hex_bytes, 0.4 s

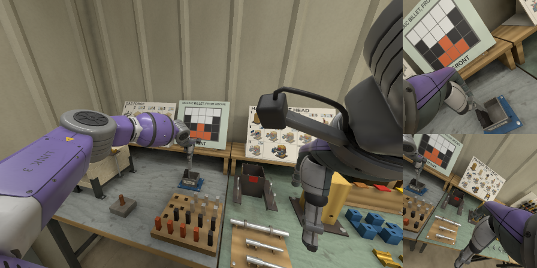R 163 178 162, 0 100 0, 49 0 87, 96, tips 15 -12 123, 21 106 124, 4 106 125, -13 107 122. L -59 361 620, -3 100 6, -20 5 -98, 3, tips 15 -34 124, 16 -57 125, 6 -45 63, -10 -43 56. Base. Camera 1281, 0 34 94, 100 0 0

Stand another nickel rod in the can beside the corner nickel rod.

8008008008008008000008008008008008008008008008008008008007F97D18078117F77FBFFF800800800800800800800800800800800800800800800
